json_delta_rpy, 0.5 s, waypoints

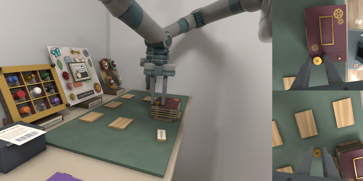R 571 -265 104, 0 0 -100, -97 22 0, 23. L 452 -99 88, 0 0 -100, -97 -23 0, 34. Base. Camera 173 570 295, 49 -84 -22, -86 -51 3

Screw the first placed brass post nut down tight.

{"right": {"position": {"x": 0.1, "y": 0.3, "z": 0.4}, "grip": 0.12}, "left": {"position": {"x": 0.4, "y": 0.1, "z": 0.0}, "rotation": {"roll": 0.2, "pitch": 0.2, "yaw": 61.3}}, "base": {"forward": 0.0, "left": 0.1, "turn_left": 0.0}}
